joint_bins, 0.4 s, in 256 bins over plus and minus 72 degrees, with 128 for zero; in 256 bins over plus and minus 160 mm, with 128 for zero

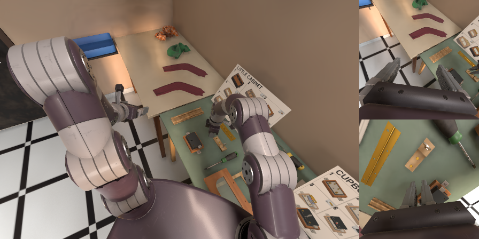R joints -22 64 7 73 1 36 -74, 515 0 80, 0 1 -100, -100 -10 0, 16. L joints 44 8 16 139 128 36 14, 397 366 311, 75 7 -66, 5 -100 -5, 94. Torso joints 794. Base. Camera 12 25 861, 56 19 -81, 32 -95 0

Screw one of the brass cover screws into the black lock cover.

135 134 128 122 128 129 88 43 128 128 128 128 128 128 128 255 128 128 128 128
